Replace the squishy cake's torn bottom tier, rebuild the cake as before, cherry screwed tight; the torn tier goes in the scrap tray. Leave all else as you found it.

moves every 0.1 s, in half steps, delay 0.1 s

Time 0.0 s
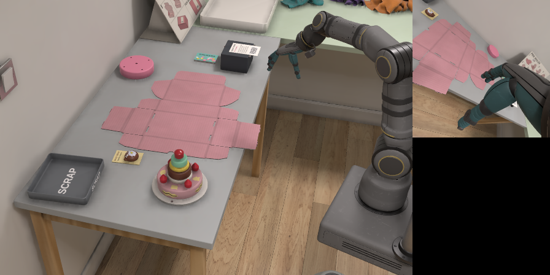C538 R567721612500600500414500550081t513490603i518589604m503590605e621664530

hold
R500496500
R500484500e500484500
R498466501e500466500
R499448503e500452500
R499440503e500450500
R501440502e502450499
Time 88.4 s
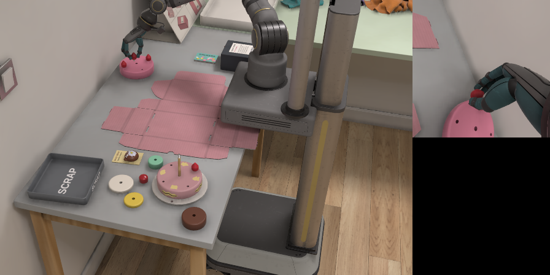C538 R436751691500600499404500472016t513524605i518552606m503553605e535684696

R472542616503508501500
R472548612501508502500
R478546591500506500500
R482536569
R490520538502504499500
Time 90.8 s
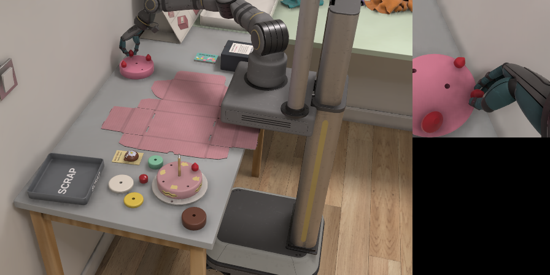C538 R430764715500600500402500478016t513524605i518552606m503553605e525701694

hold
R500500500
hold
hold
R500502500
R500506500
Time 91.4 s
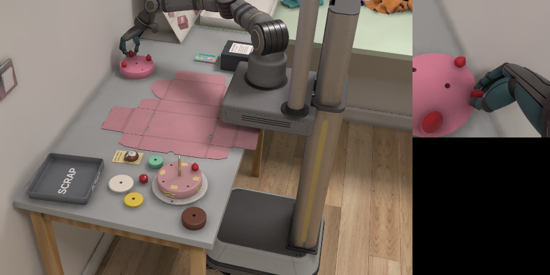C538 R430765715501600500402501478016t513524605i518552606m503553605e525701694

R500508500
R500506500t501505499i500496499m501499500
Rt500502500i500499500m500499500
Rt500499500i500501500m500501500
Rt500499500i500501500
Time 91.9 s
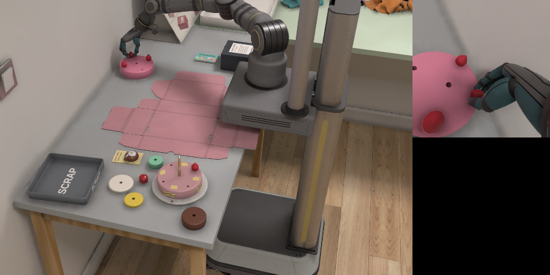C538 R430766715501600500402501478017t513524605i518553606m503553605e525702694

Rt500498500i500502500m500502500
Rt500497500i500503500m500503500
R500494500t500494500i500507500m500506500
R500474500t500494500i500508500m500507500
R502450495t500501500i500501500m500501500
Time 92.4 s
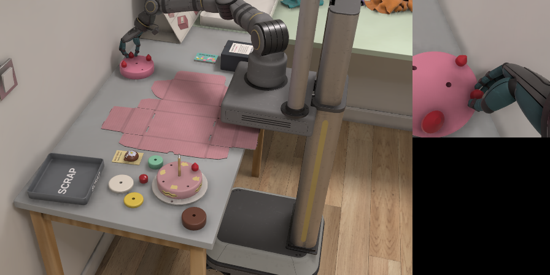C538 R430765715501600500402501478026t513519605i518558606m503558605e525701694

R512442465500506500500t500497500i500504500m500504500e530448512
R527448431501512497500t500494500i500506499m500507500e548422512
R539464401499520494500e553404503
R545476387498522492500
R549484381498524492500
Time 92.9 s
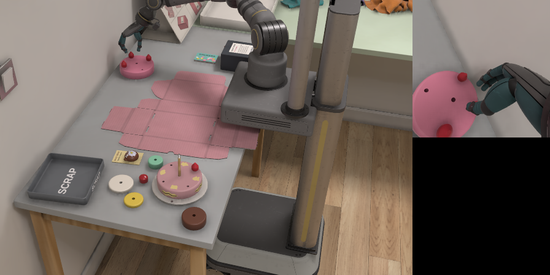C538 R434755703502600500401502486040t513513605i518566605m503566605e534684695

R550488378498524492500
R550492378498524492500
R548496379498524492500
R548498379498524492500e480406399
R548498379498524492500e479418388
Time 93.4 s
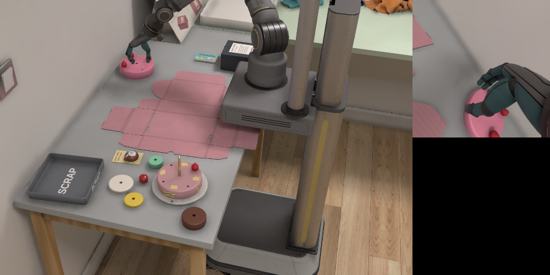C538 R445753676508600499400508505043t513512605i518567605m503567605e532658678

R549498381498524492500
R547498382498524492500
R547498382498524492500
R547498382498524492500
R547498382498526492500
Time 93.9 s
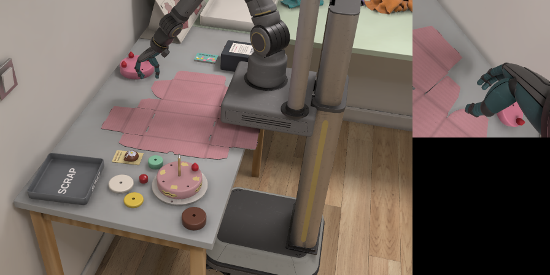C538 R456753649513599497403513522043t513512605i518567605m503567605e530646653

R544496381497522495500
R536498378497508504500
R526502376496490515500
R518504373496476524500e494500465
R514506373496470529500
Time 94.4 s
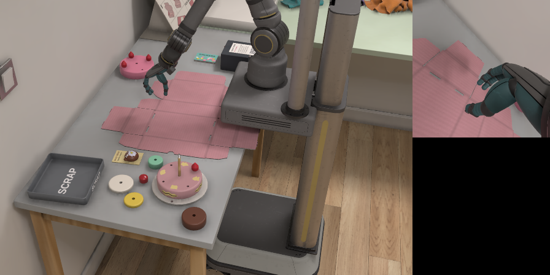C538 R464752622510599495405511528043t513512605i518567605m503567605e531643641

R516506374497468530500
R524504375497468530500
R540502381495466531500
R556500386495468531500
R566500390494468529500
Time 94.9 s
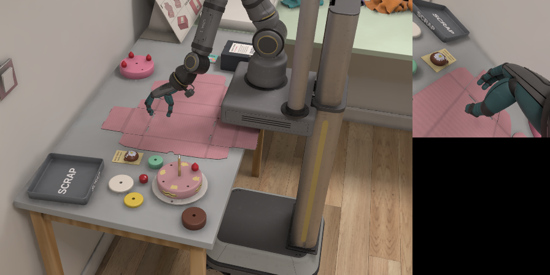C538 R470754594488599493401488504043t513512605i518567605m503567605e525646636

R569500391496468529500
R568500393496468529500
R568500393497466530500
R568500393497468530500
R568502393497468530500
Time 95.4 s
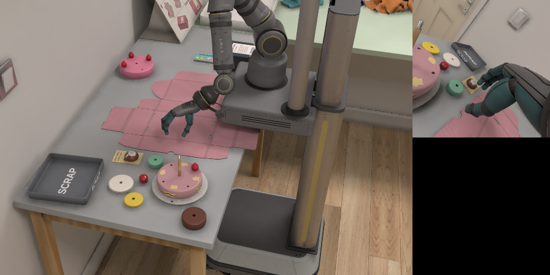C538 R484753569468594485408466480043t513512605i518567605m503567605e515654624

R567502396497468530500
R564506402496468529500
R549516427496472524500
R533526453498478519500
R515522481499488512500
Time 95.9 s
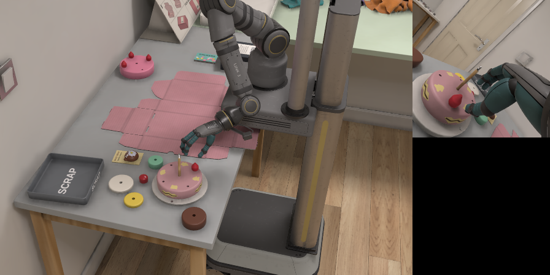C538 R497755547454585474425447461043t513512605i518567605m503567605e512666607

hold
hold
R499500503
hold
R498502501
R496514502
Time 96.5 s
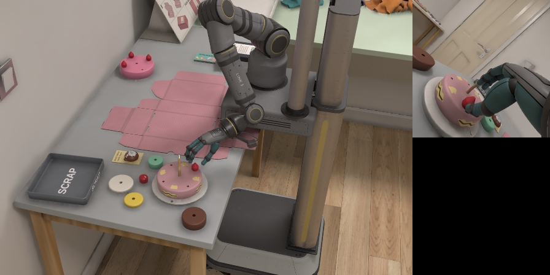C538 R499758545452583472428444459043t513512605i518567605m503567605e511668605

R497530504
R497542504
R499542503t500505500i500497500m500497500
R499530503t500510500i500492500m500491500
R499518503t500514500i500488500m500488500
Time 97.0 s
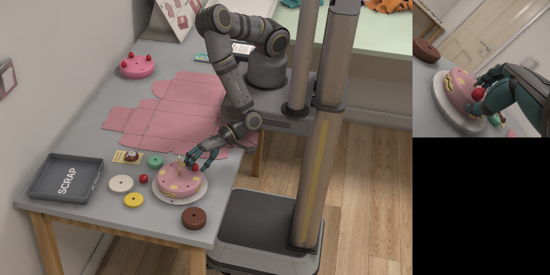C538 R498765545451583472428444459036t513515605i518564605m503565605e509675601

Ri500488500m500488500
Rt500502499i500501500m500501500
R498500501500502500500t501502498i500503499m501503499
hold
Rt500508498i500495499m500496499
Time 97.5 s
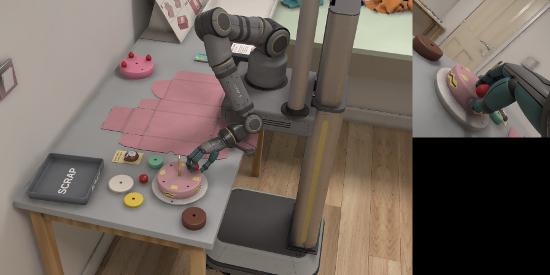C538 R498766545451583473428444459027t513521604i518560605m504560605e509676601

Rt500508499
R501496502495500504500
R502492504493500512500i499497500
R503480505491500513500
R503464505495500512500
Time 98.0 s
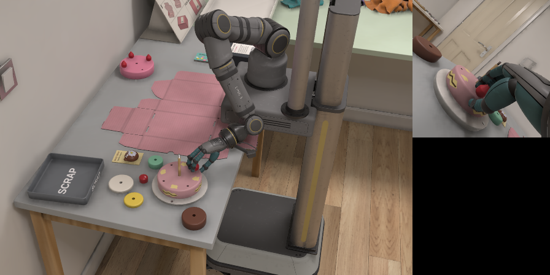C538 R499765545447580470431439461024t513522604i518558605m503558606e509677599

R502448504
R501440502
R499436503
R499436503
R499436503
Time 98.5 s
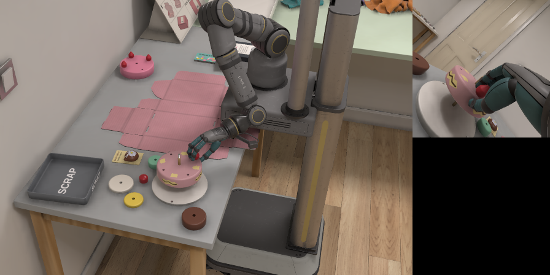C538 R499753545446578469432438461024t513522604i517558605m503559606e513667604

R501436502
R501436502
R501436502
R498438501
R498444501
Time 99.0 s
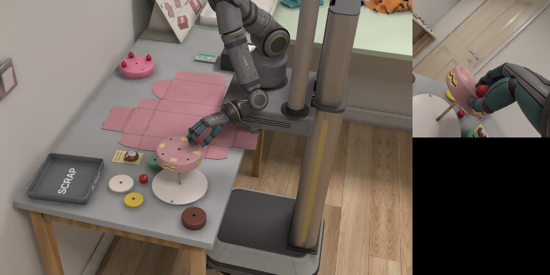C538 R499739545445578469432437461023t513522604i517558605m503559606e519655613

R499460503
R499478503
R499492503
hold
hold
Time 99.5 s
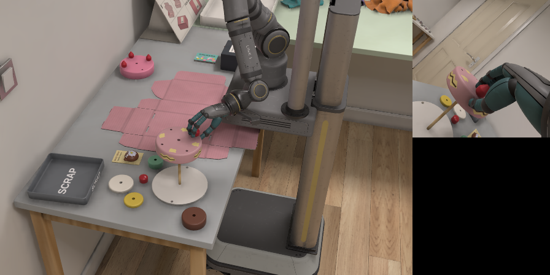C538 R499734545445578470432437461023t513522604i517558605m503559606e523651616

hold
hold
R497498504
hold
R498496505
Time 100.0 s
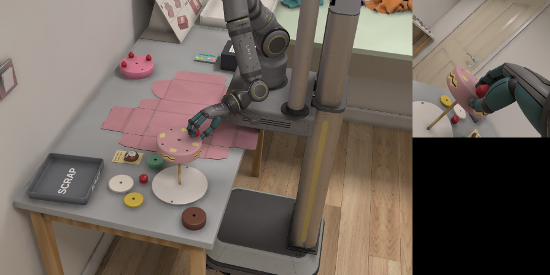C538 R499734545445578469432437461023t513522604i517558605m503558606e523651616

hold
hold
Rm501497499
hold
hold
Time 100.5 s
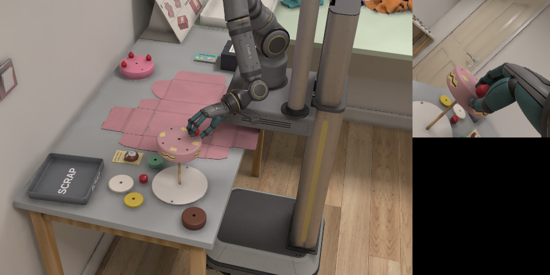C538 R499733546445578469432437461023t513522604i517558605m503558606e523651617

hold
hold
hold
hold
hold
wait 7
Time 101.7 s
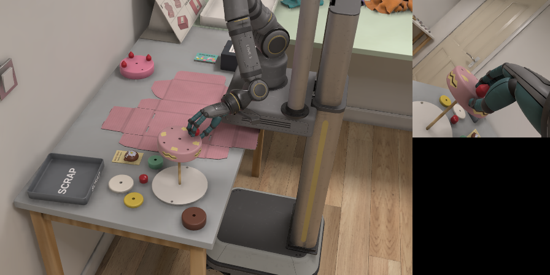C538 R499733546445578469432437461023t513522604i517557605m504558606e523651617

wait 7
Rm500497499
hold
hold
hold
hold
hold
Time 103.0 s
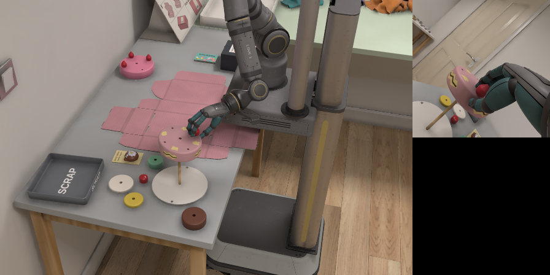C538 R499733546445578469432437461023t513523604i517557605m503558605e523651617

hold
Ri500496499
hold
hold
Ri500497499
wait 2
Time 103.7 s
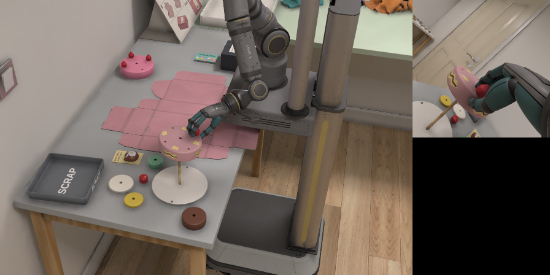C538 R499733546445578469432437461022t513523604i518557605m503558605e523651617

hold
hold
hold
hold
hold
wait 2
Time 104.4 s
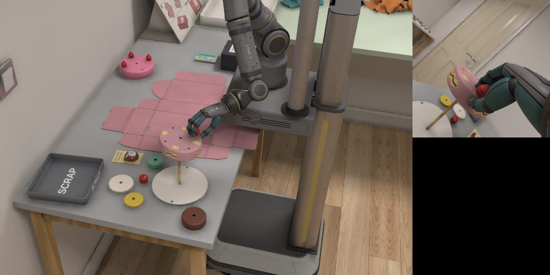C538 R499733546445578469432437461022t513523604i518557605m503558605e523651617

R496498502
R476496501
R450494502500502500500
R421492503499504498500
R407490501499506498500
R398488501501506497500
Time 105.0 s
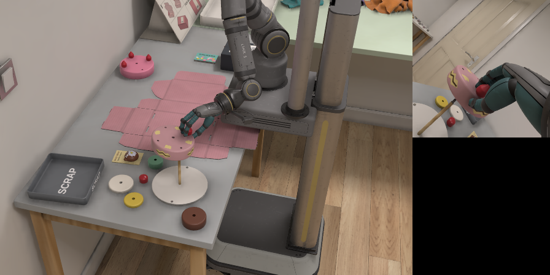C538 R489733546445578470431438462022t513523604i518557605m503558605e522651620

R394488503502506499500
R393488503502506499500
R394490501500506500500
R394494501500506500500
R394496501500504500500
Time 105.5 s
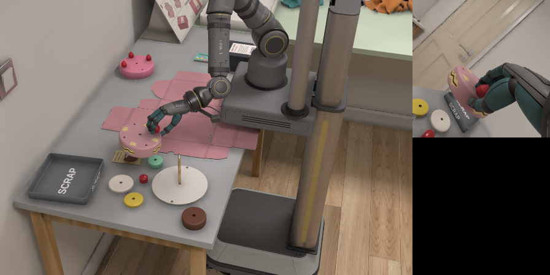C538 R466731545445579474429439465022t513523604i518557605m503558605e516653623

R396498502499504498500
R396500502501506497500
R399512503
R402526501502506499500
R410544502500506500500
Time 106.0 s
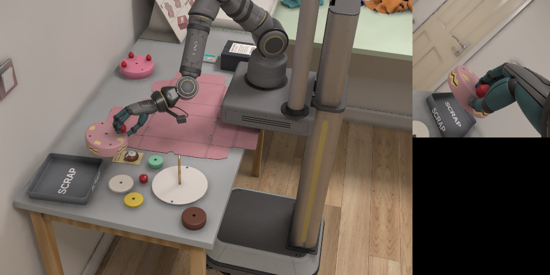C538 R442732545445580477426441467022t513523604i518557605m503558605e508661623

R418558500500506500500
R420566501500506500500
R422570500499506498500
R424570499499506498500
R427568500502506499500i500498500
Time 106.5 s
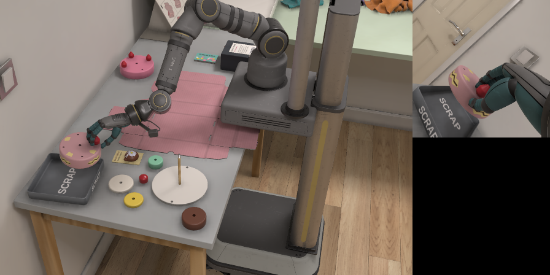C538 R423746545445581480424442471022t513523604i518557605m503558605e499678619

R437560499502504499500
R449548500500504500500
R471528501
hold
hold
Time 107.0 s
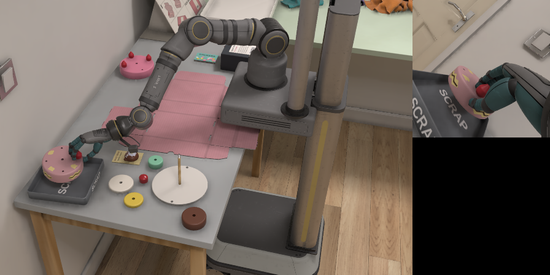C538 R411757545445582482423442473022t513523604i518557605m503558605e496690615

hold
hold
hold
hold
R502498499
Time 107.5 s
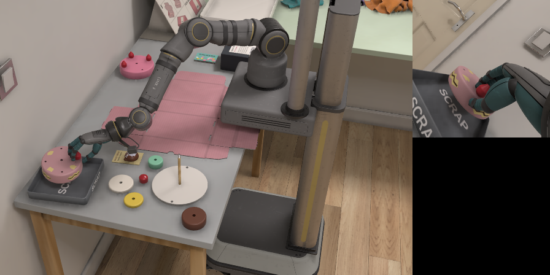C538 R411757545445582482423442473022t513523604i518557605m503558605e496690615

Ri500497499
hold
hold
hold
hold
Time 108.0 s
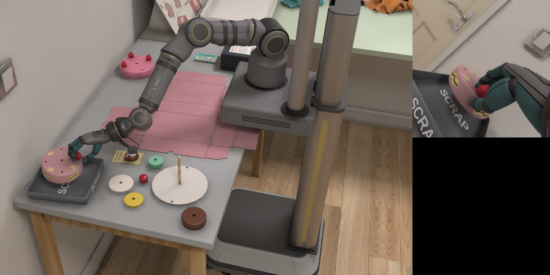C538 R412757545445582482423442473022t513523604i518556605m503558605e496690615

hold
hold
hold
R496510500502500495500
R495522498505500491500
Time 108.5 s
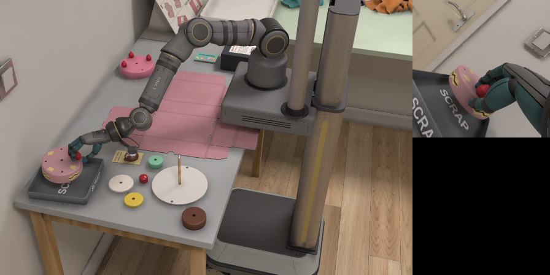C538 R412757545445582482423442473022t513523604i518556605m503558605e496690615

R495536498
R497538499
R498540501499500498500
R499534503t501506499
R501526502
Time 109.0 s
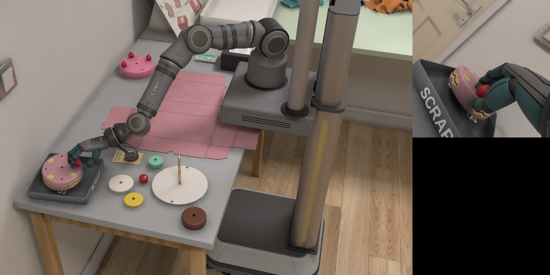C538 R411765544449584484421446472022t513523604i518556605m503558605e496696612

R501518502t500504499i500499500m500498500
R501510502t500501500m500499500
Rt499499500i500501500m500501500
Rt500498500i500501500
Rt500498500i500502500m500502500
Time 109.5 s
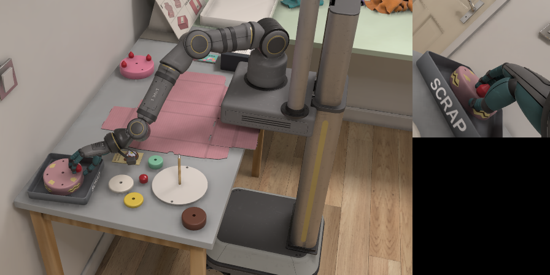C538 R411769544449584484420446472023t513522604i518557605m503559606e495698612

Rt500497500i500502500m500502500
Rt500493500i500506500m500506500
Rt500491500i500508500m500507499
hold
hold
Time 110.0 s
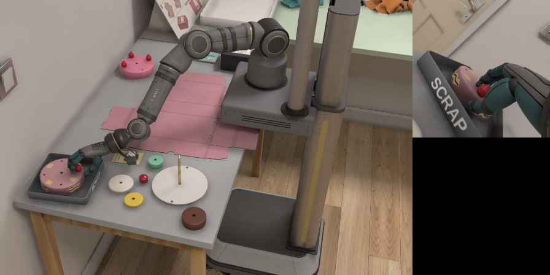C538 R411769544449584484420446472038t513515605i518564605m503566605e495698612

R500476500m500501500
R499454503
R499444503497504490500
R498454505492506479500
R497468504488510470500
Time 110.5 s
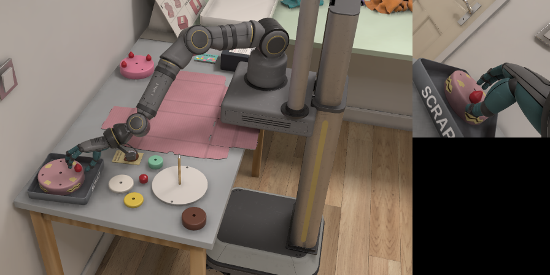C538 R411762544451586484419448473043t513512604i518566605m503567605e496692613

R495480504485510465500t500503500i499497500m500497500
R495486504486512462500i499499500m500499500
R495488504485512460500t500506500i499497500m500499500
R495488504485512460500t500503500i500498500m500497500
R497490504483512461500t500503500m500498500
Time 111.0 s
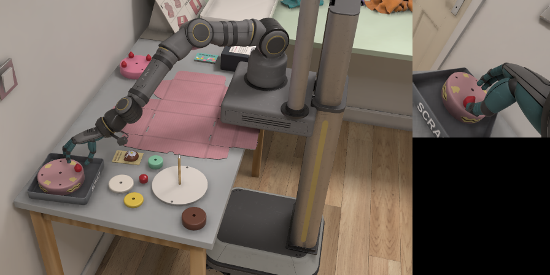C538 R410758545474594477406471485037t513516605i517564605m503566605e496690614

R496490506483512461500t499500500
R498492505484510463500t500502500i500499500
R498494505487508469500t500499500m500499500
R500496504491506478500
R500496504496504487500
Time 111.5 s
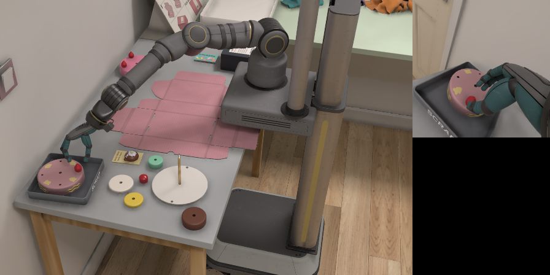C538 R410757545498594467400496495034t513517605i518562605m503564605e494697615

hold
hold
hold
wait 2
R496514500
R490528498
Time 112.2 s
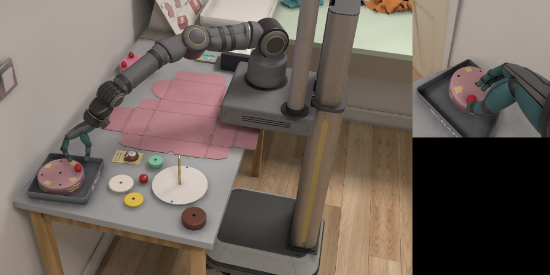C538 R410757545501594466400500496034t513516605i518562605m503563605e495698615

R492540497
R496538500t500503500i500498500m500498500
R501530502t500508500i500492500m500492500
R499518503t500502500i500498500m500499500
R501508502t500506499i500497500m500499500
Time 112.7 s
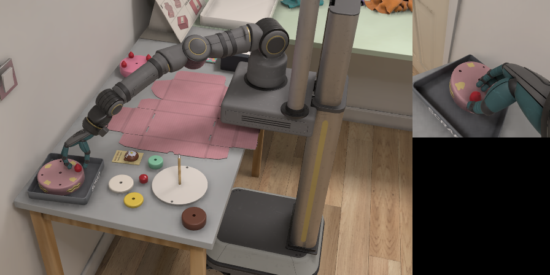C538 R409764545502594466400500496026t513520605i517558605m503559605e496705611

Rt500503500i500497500m500497500
Rt500504500i500496500
Rt500503500i500496500m500495500
Rt500503500i500496500m500495500
R501496502i500498500m500499500
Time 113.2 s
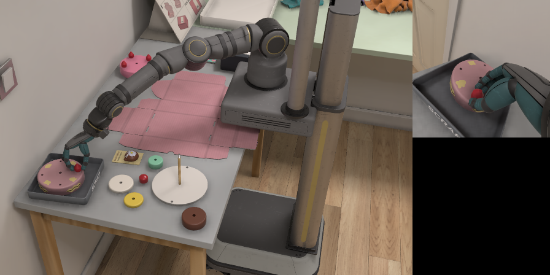C538 R409765545501594466400500496019t513524604i517555605m503555605e496705611

R501478502t500505498i500497499
R499458503i500498499
R502444508t500507498i500496499m500497499
R505444520
R512462552t501505499
